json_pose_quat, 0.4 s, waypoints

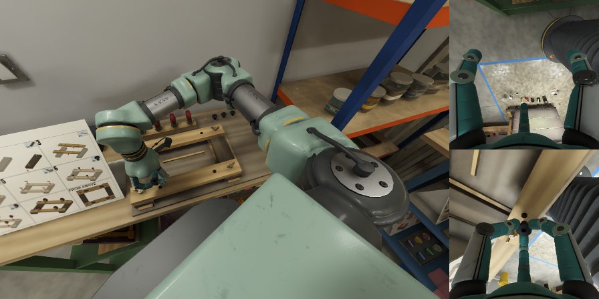R 420 -52 110, 0 0 -100, -91 40 0, 20, tips 0 -17 145, 14 9 145, -19 10 146. L 347 397 281, 0 0 -100, 0 -100 0, 142, tips 0 82 147, 71 -41 147, -71 -41 147. Base. Head -42 52. Camera 81 -49 600, 45 -42 -79, -68 -74 0
{"right": {"position": [0.420, -0.052, 0.110], "rotation": [0.000, 0.545, -0.838, 0.000], "gripper": 0.020, "thumb": [0.000, -0.017, 0.145], "index": [0.014, 0.009, 0.145], "middle": [-0.019, 0.010, 0.146]}, "left": {"position": [0.347, 0.397, 0.281], "rotation": [0.001, 1.000, 0.000, -0.001], "gripper": 0.142, "thumb": [0.000, 0.082, 0.147], "index": [0.071, -0.041, 0.147], "middle": [-0.071, -0.041, 0.147]}, "base": [0.000, 0.000, 0.000], "head": [-0.741, 0.908]}

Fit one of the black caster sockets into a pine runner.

{"right": {"position": [0.420, -0.055, 0.089], "rotation": [-0.014, 0.545, -0.838, -0.003], "gripper": 0.005, "thumb": [-0.001, -0.005, 0.139], "index": [-0.003, 0.005, 0.137], "middle": [0.003, -0.003, 0.133]}}
